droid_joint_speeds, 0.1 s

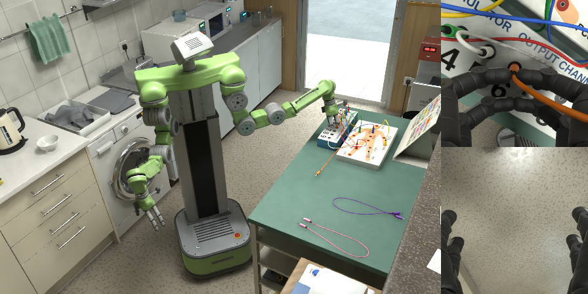R joints 26 -36 94 56 113 157 58, 396 -344 817, -2 3 -100, 87 48 0, 126, tips 18 -74 147, 18 74 147, -18 74 147, -18 -74 147. L joints 89 14 70 31 49 -128 121, 108 753 878, 6 22 -97, 95 -30 0, 4, tips 18 9 127, 18 -11 127, -18 -6 129, -18 6 129. Torso joints 584. Base. Camera 1775 -271 2111, -80 17 -57, 27 96 -9

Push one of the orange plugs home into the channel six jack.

[0.02, 0.01, -0.01, -0.01, 0.01, -0.01, -0.01, 0.00, 0.000, 0.000, 0.000, 0.000, 0.000, 0.000, 0.000, 0.000, 0.000, 0.000, 0.000, 0.000, 0.00, 0.04, 0.16, -0.10, 0.10, -0.16, 0.11, 0.94, 0.000, 0.050, 0.021, 0.000, -0.059, 0.021, 0.000, -0.080, 0.020, 0.000, 0.080, 0.020, 0.001, 0.000, 0.000, 0.00]
